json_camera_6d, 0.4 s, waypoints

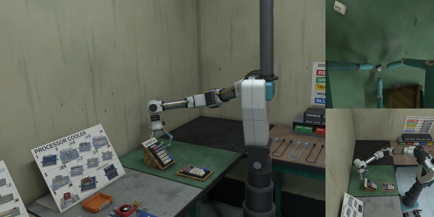R -14 274 1892, 15 99 9, 42 2 -91, 40, tips 0 -27 167, 23 13 167, -23 13 168. Base. Camera 724, -6 -97 -24
{"arm": {"position": [-0.014, 0.274, 1.892], "rotation": [0.896, -0.171, 0.410, 0.419, 0.016, -0.908], "gripper": 0.040, "thumb": [0.000, -0.027, 0.167], "index": [0.023, 0.013, 0.167], "middle": [-0.023, 0.013, 0.168]}, "base": [0.000, 0.000, 0.000]}

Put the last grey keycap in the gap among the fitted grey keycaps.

{"arm": {"position": [-0.014, 0.276, 1.901], "rotation": [0.996, -0.073, -0.049, -0.033, 0.213, -0.977], "gripper": 0.041, "thumb": [0.000, -0.027, 0.167], "index": [0.022, 0.013, 0.168], "middle": [-0.023, 0.014, 0.168]}, "base": [0.000, 0.000, 0.000]}
